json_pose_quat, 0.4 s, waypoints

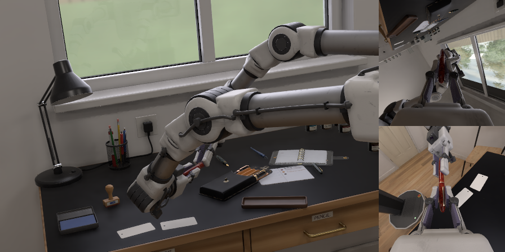R 662 -174 175, -9 88 -46, 99 1 -17, 14. L 659 -101 173, -1 -99 -12, 89 -6 46, 13. Camera -8 1068 691, 47 -84 -28, -88 -47 -9
{"right": {"position": [0.662, -0.174, 0.175], "rotation": [0.416, -0.632, -0.576, -0.308], "gripper": 0.014}, "left": {"position": [0.659, -0.101, 0.173], "rotation": [0.565, 0.641, 0.385, -0.348], "gripper": 0.013}}

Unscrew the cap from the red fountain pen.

{"right": {"position": [0.662, -0.173, 0.175], "rotation": [0.416, -0.633, -0.576, -0.308], "gripper": 0.000}, "left": {"position": [0.660, -0.100, 0.173], "rotation": [0.567, 0.640, 0.385, -0.348], "gripper": 0.000}}
